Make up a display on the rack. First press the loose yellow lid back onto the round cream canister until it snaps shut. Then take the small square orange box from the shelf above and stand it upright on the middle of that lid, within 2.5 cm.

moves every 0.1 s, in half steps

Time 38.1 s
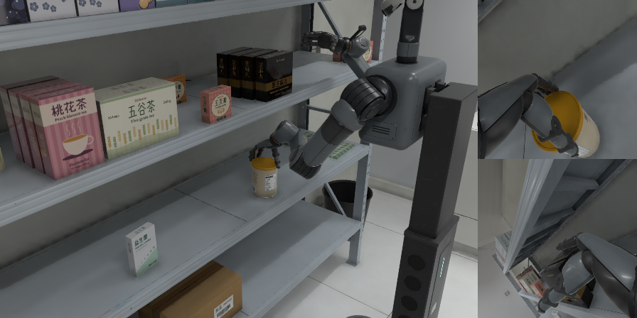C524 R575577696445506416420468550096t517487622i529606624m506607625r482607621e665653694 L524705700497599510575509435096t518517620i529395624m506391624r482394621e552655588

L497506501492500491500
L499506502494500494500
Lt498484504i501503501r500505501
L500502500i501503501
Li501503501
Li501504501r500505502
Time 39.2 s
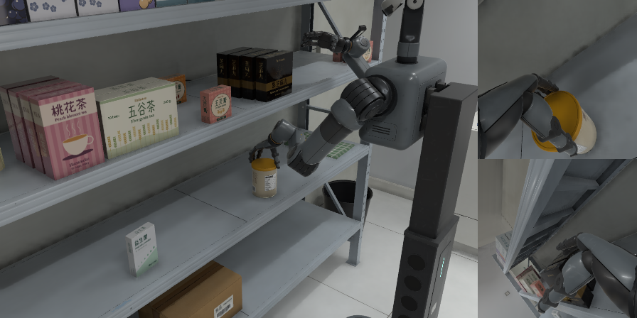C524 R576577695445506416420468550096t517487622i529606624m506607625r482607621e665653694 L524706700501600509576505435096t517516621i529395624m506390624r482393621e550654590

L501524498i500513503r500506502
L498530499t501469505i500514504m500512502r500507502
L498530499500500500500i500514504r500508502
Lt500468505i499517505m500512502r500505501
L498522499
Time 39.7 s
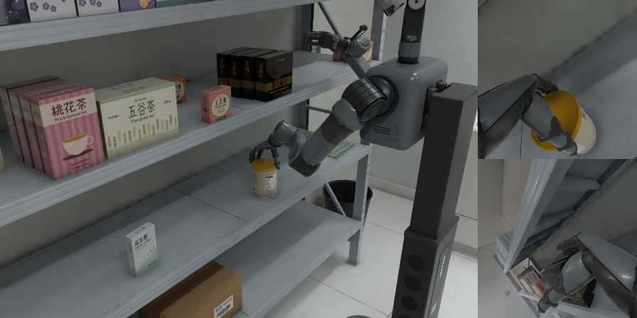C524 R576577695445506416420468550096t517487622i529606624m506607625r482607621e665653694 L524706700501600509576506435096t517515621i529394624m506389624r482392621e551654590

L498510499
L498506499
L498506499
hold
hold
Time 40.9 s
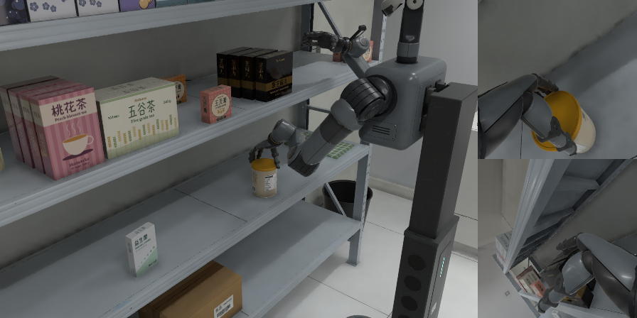C524 R575577695445506416420468550096t517487622i529606624m506607625r482607621e665653694 L524706700502600508576504435096t516515621i529395624m506390624r482392621e551654590

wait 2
Lt501479505i499510503m500507501r500503501
Lt500495502i500502501m500502501r500501500
Lt500501500i500499500m500499500r500499500
Lt500501500i500499500m500499499r500498499
Lt500501500i500498499m500498498r500498499
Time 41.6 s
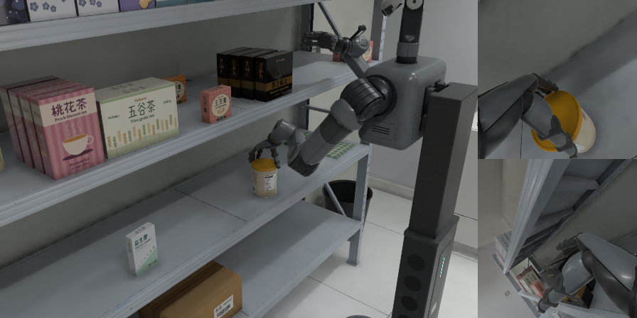C524 R575577696445506416420468550096t517487622i529606624m506607625r482607621e665653694 L524706700502600508576504435096t516518620i529393623m506388623r482391620e551654590

Lt500501500i500498499m500497498r500497498
Lt500504498i501495497m500494496r499494496
Lt501511494i502486490m500490493r499493495
Lt501508495i502483488m500492493r499490493
Lt501504498i501488492m500496497r499494496
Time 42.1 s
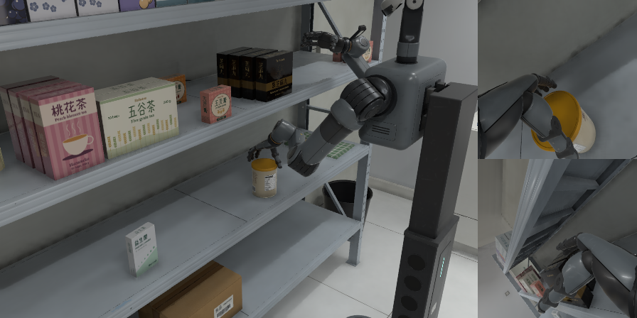C524 R575577696445506416420468550096t517487622i529606624m506607625r482607621e665653694 L524706700502600508576504435096t517527615i530383616m506379616r481383614e551654590

Lt500499500i500499499m500501500r500498499
Lm500503502
L499498496
L497490484503498503500i500502501
L491484470507496504500
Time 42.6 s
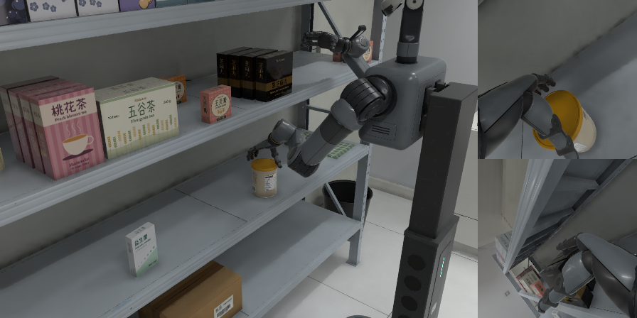C524 R575577696445506416420468550096t517487622i529606624m506607625r482607621e665653694 L524705699501600509576505435096t517526616i530382615m506381617r481381613e550655588

L486484449511494506500
L479488430515492507500t500501499
L474494413516490508500
L470496401518488510500e508514389
L469496397519486513500e515508385
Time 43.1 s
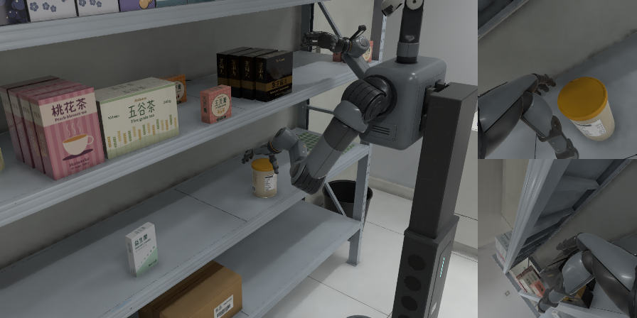C524 R575577696445506416420468550096t517487622i529606624m506607625r482607621e665654694 L518702680492597522580519443096t517524617i530382616m506381617r481381613e552659565

L472498396519486513500e526502386
L472498394519486513500
L472494394519484513500
L474492394518482515500
L476490395516482516500e550484413
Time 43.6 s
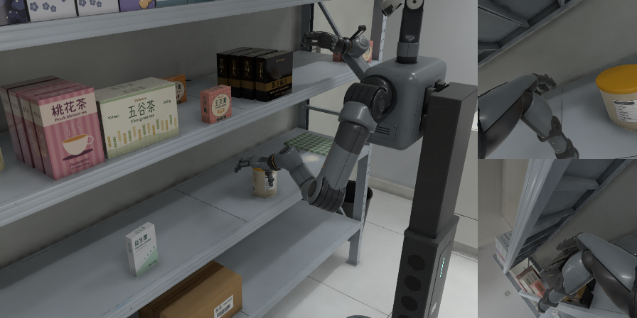C524 R575577695445506416420468550096t517487622i529606624m506607625r482607621e665653694 L511700652476590536583538460096t517524616i530382616m506381617r481381613e562659537

L478484396516480516500e550478420
L479476398515478518500e553478429
L484468402513476519500e555478438
L491458408508472520500e553478448
L497444421504470518500e548482463
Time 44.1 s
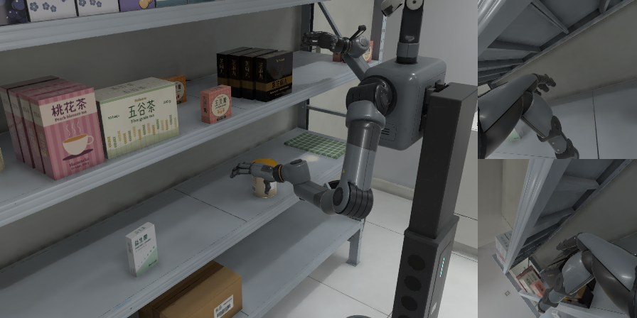C524 R575577695445506416420468550096t517487622i529606624m506607625r482607621e665654694 L506691625454580539581556483096t517524616i530382616m506381617r481381613e576652518

L503430434500468519500e546490475
L512418451496466520500e542502493
L518408466492466518500
L523402482489468515500
L525400494485470512500
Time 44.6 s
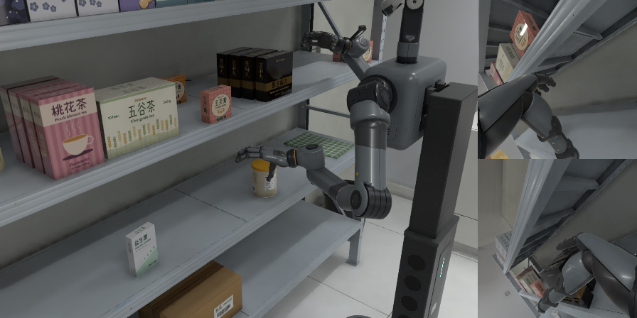C524 R575577695445506416420468550096t517487622i529606624m506607625r482607621e665653694 L509669612433572519573568502096t517524616i530382616m506381617r481381613e587653518

L526396504484472509500
L525398513484474509500e493548582
L525398521483478507500e480548597
L523398527482482502500e474544614
L519398532483484501500
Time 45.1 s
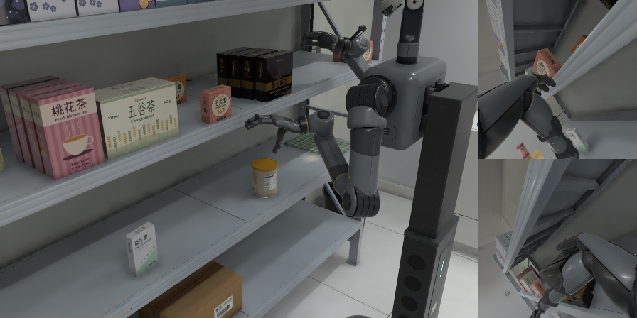C524 R575577695445506416420468550096t517487622i529606624m506607625r482607621e665654694 L516641615427568493568573507096t517524616i530382616m506381617r481381613e585666541

L516398535484488499500
L513400538483494494500
L504402539482500490500
L493404540484508484500e458476644
L480412540488518479500e440460628
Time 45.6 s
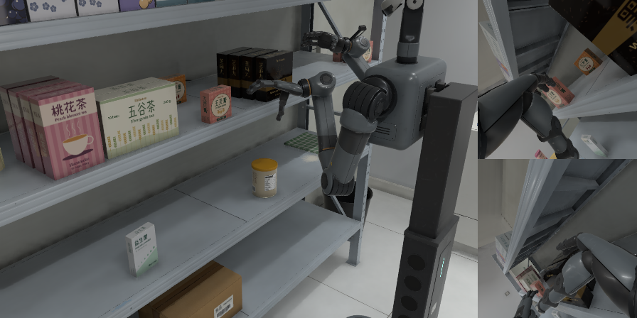C524 R575577696445506416420468550096t517487622i529606624m506607625r482607621e665653694 L518614625433571480573568499096t517524616i530382616m506381617r481381613e575666580

L467430535491524478500e436452601
L458444530493526477500e436450578
L449456525497528478500e442452559
L441464525501530479500e453456545
L432470526503532480500e448458529
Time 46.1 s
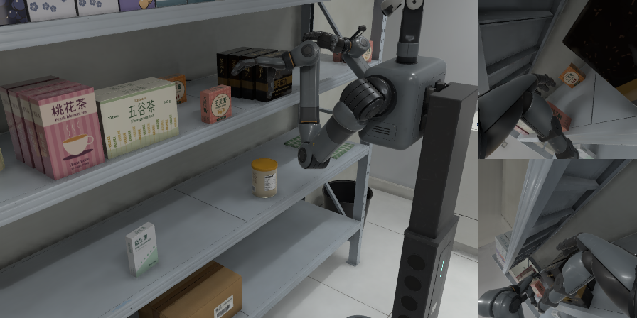C524 R575577696445506417420468550096t517487622i529606624m506607625r482607621e665654694 L507600634447584491583550476096t517524616i530382616m506381617r481381613e559653601

L423474527502532482500e451458521
L409478526503530486500e458462519
L400484528506530489500e448464499
L396486528509528492500e430468470
L394488528509526497500e423470447
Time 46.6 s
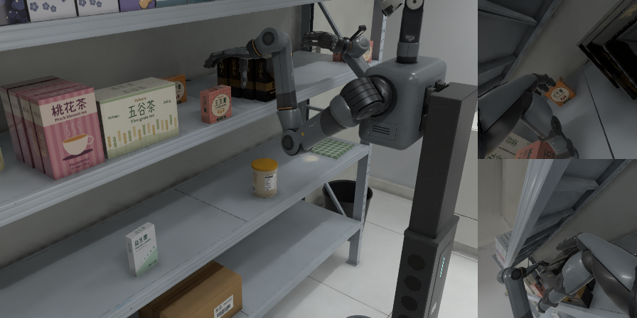C524 R575577696445506417420468550096t517487622i529606624m506607625r482607621e665654694 L483594642459591507579540454096t517524616i530382616m506381617r481381613e544642602

L394490526508522501500e438472454
L395492524509518503500
L398494527511514506500
L402494528509512510500
L412496523509510511500
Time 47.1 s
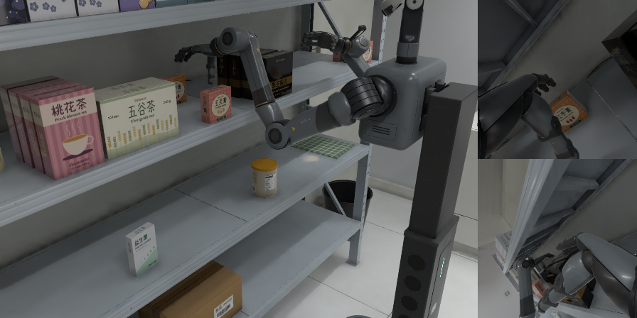C524 R575577696445506417420468550096t517487622i529606624m506607625r482607621e665654694 L456591650459589520569545443096t517524616i530382616m506381617r481381613e532633597

L425498517509506511500
L440498509508502509500
L458500507506502506500
L478502501
hold
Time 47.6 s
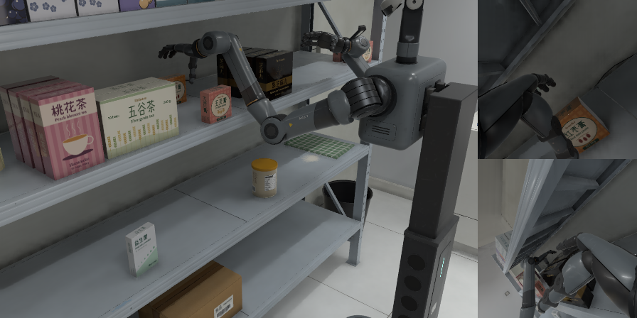C524 R575577695445506416420468550096t517487622i529606624m506607625r482607621e665654694 L443590653454585526564552443096t517524616i530382616m506381617r481381613e529629596

hold
hold
L492502506497492497500t500496502i500502502m500504503r500504503
L482508515494486492500t500491505i499507505m500509506r501509506
L476514521492482487500t500489506i499511507m500512507r501512507
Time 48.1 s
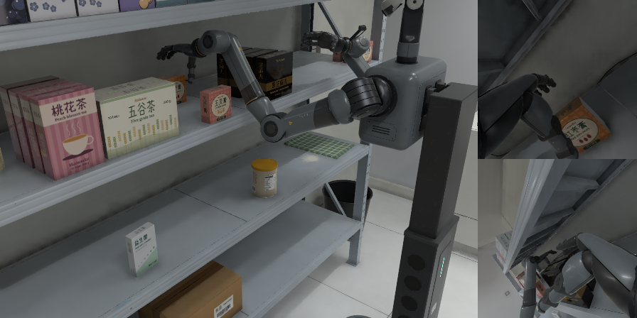C524 R575577695445506416420468550096t517487622i529606624m506607625r482607621e665653694 L441591654455587522568549446096t517521618i530384618m506384620r481384616e528627597

L473524525491480484500t500493503i499512506m500512504r501513505
L475536523492480487500t500494502i499513504m500512502r501512502
L479548518493482489500t500491502i499511502m500511500r501511501
L488546511496490494500t500489502i499508501m500506500r500505500
L494538504499496497500t500493501i499506500m500506500r500505500
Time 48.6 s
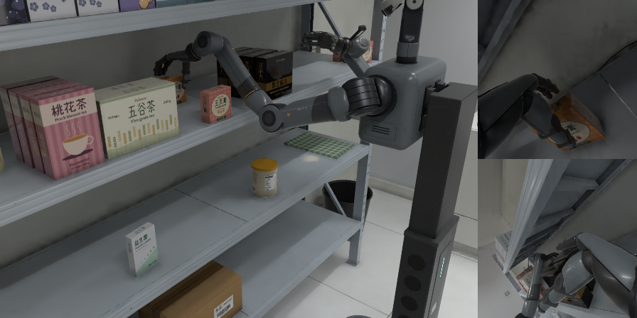C524 R575577696445506416420468550096t517487622i529606624m506607625r482607621e665654694 L435601659464593510581537454087t517506623i528403624m506402624r483402621e528621602

L497522501t499495500r500504500
Lt499496501i500503501
Lt500488501i500506501m500504500
Lt500499500i500499500m500500501
Li500501499m500503500r500502500
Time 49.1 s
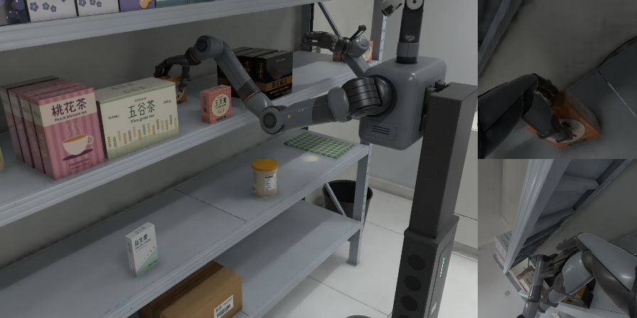C524 R575577696445506416420468550096t517487622i529606624m506607625r482607621e665654694 L435604659464593510581537455071t517495625i528409625m506407624r483406621e528623601

L501500498t500500499i500502499m500505500r500505500
Li500505500m500505500
Li499506500m500505500r500505500
Lt500496500i499506500m500505500r500505500
Lt500495500i499506500m500505500r500505500
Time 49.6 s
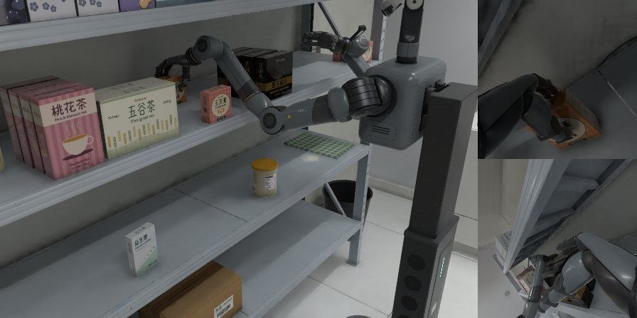C524 R575577695445506416420468550096t517487622i529606624m506607625r482607621e665654694 L435604659464593510581537455064t517495624i527415624m506414624r484413621e528623601

Li499505500m500505500r500505500
Lt500496500i499505500m500505500r500505500
Lt500501500i500505500m500505500r500505500
Li500505500m500505500r500505500
Li500505500m500505500r500505500
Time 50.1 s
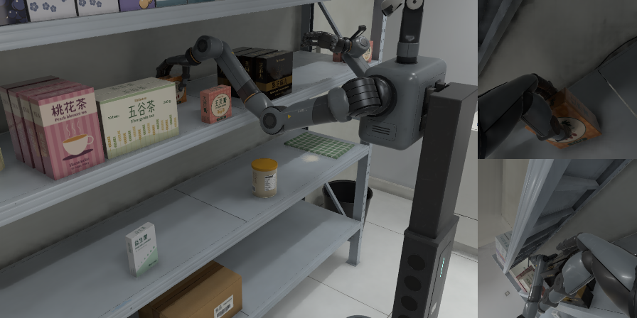C524 R575577696445506416420468550096t517487622i529606624m506607625r482607621e665654694 L435604659464593510581537455054t517492624i526423625m506421625r484420621e528623601

Li500505500m500505500r500505500
Li500505500m500505500r500505500
Li500504500m500505500r500499500
Li500504500m500505500r500499500
Li500504500m500505500
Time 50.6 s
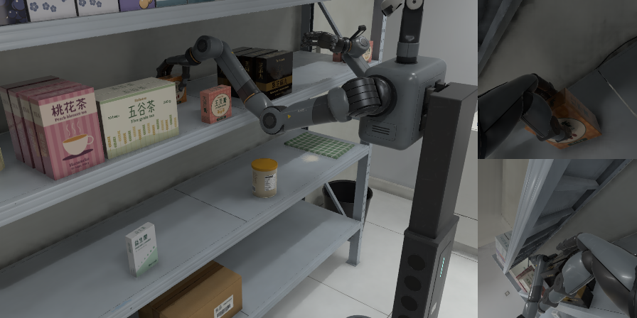C524 R575577696445506416420468550096t517487622i529606624m506607625r482607621e665654694 L435604659464593510581537455048t517493624i526430625m506429625r485423621e528623601

Li500504500m500501500
Li500504500m500499500
L500500500i500504500
Li500505500
Lt500494500i500502499m500502499r500501500
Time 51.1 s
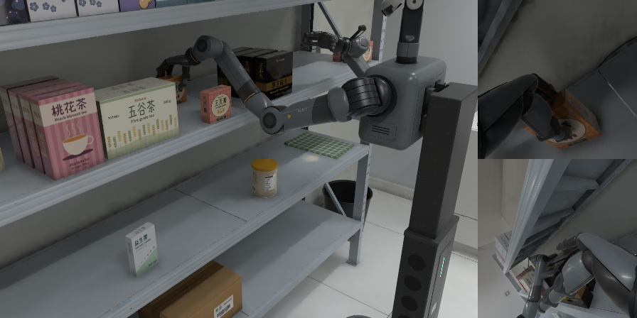C524 R575577696445506416420468550096t517487622i529606624m506607625r482607621e665654694 L435604659464593510581537455045t517494624i525435625m506429625r485423621e528623601

Lt501486499i500505498m500504498r500502499
Lt501478498i499508497m500506498r500503499
Lt501479498i499510497m500506499
Lt501478498i499512497m500508499r500502500
Li499513497
Lm500508498r500502500
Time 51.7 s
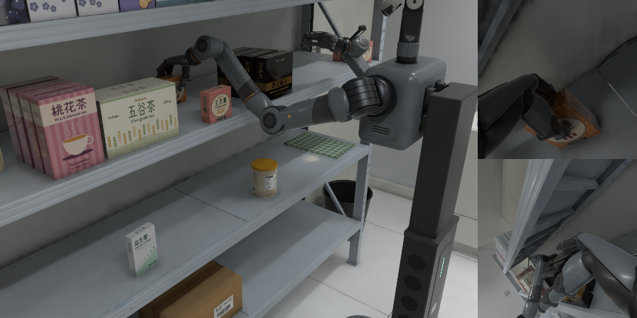C524 R575577696445506416420468550096t517487622i529606624m506607625r482607621e665654694 L435604659464593510581537455040t517490624i525436625m506431625r485425621e528623601

Lr500502500
hold
L501498498
L507490498
L516480497
L532472492502502501500
L551468487504502499500
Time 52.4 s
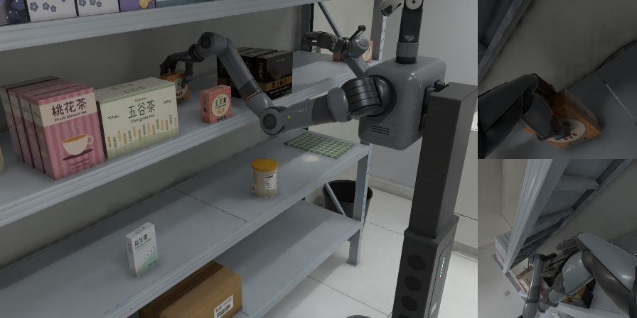C524 R575577696445506416420468550096t517487622i529606624m506607625r482607621e665654694 L439600658464593511581537454040t517490624i525436625m506432625r485426621e529623601

L569468483506502500500
L583470479509502499500
L594474477511502499500
L601476475515500501500
L604476474518496502500e523546482
